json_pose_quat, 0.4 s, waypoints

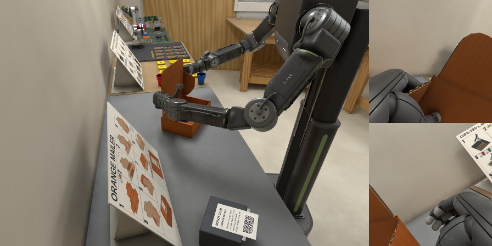R 527 -131 970, 26 91 -31, 96 -27 3, 41, tips 12 13 104, 17 66 105, 4 66 105, -10 66 102, -23 68 92. L 586 53 968, -12 -94 -32, -99 14 -4, 0, tips 13 -35 101, 19 -45 104, 4 -47 102, -10 -48 100, -23 -50 92. Base. Camera 428 978 1463, 7 -82 -57, -100 -8 -1
{"right": {"position": [0.527, -0.131, 0.970], "rotation": [0.346, -0.640, -0.495, -0.475], "gripper": 0.041, "thumb": [0.012, 0.013, 0.104], "index": [0.017, 0.066, 0.105], "middle": [0.004, 0.066, 0.105], "ring": [-0.010, 0.066, 0.102], "little": [-0.023, 0.068, 0.092]}, "left": {"position": [0.586, 0.053, 0.968], "rotation": [0.431, 0.524, -0.621, 0.393], "gripper": 0.000, "thumb": [0.013, -0.035, 0.101], "index": [0.019, -0.045, 0.104], "middle": [0.004, -0.047, 0.102], "ring": [-0.010, -0.048, 0.100], "little": [-0.023, -0.050, 0.092]}, "base": [0.000, 0.000, 0.000]}

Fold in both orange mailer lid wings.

{"right": {"position": [0.535, -0.101, 0.970], "rotation": [0.346, -0.640, -0.495, -0.476], "gripper": 0.011, "thumb": [0.014, 0.034, 0.100], "index": [0.017, 0.055, 0.104], "middle": [0.004, 0.059, 0.104], "ring": [-0.010, 0.059, 0.102], "little": [-0.023, 0.061, 0.092]}, "left": {"position": [0.586, 0.054, 0.965], "rotation": [0.438, 0.525, -0.615, 0.392], "thumb": [0.014, -0.046, 0.097], "index": [0.017, -0.033, 0.097], "middle": [0.004, -0.042, 0.100], "ring": [-0.010, -0.045, 0.099], "little": [-0.023, -0.049, 0.092]}, "base": [0.000, 0.001, -0.001]}
